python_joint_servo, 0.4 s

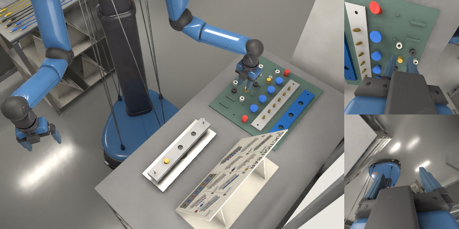R joints 24 9 105 0 -114 -24, 445 -378 233, 0 0 -100, 0 -100 0, 94. L joints 46 0 92 0 -91 -104, 325 469 98, 0 -1 -100, -84 -54 0, 32. Torso joints 831. Base. Camera 1078 -38 1207, -53 12 -84, 27 96 -4
right.servo_j([0.420, 0.156, 1.828, 0.003, -1.983, -0.419])
right.gripper.move(0.094)
left.servo_j([0.805, -0.008, 1.598, 0.006, -1.591, -1.811])
left.gripper.move(0.032)
torso.move(0.831)
base.move(0.000, 0.000, 0.000)

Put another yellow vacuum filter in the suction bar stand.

right.servo_j([0.420, 0.157, 1.827, 0.002, -1.983, -0.419])
left.servo_j([0.906, 0.031, 1.462, -0.002, -1.492, -1.911])
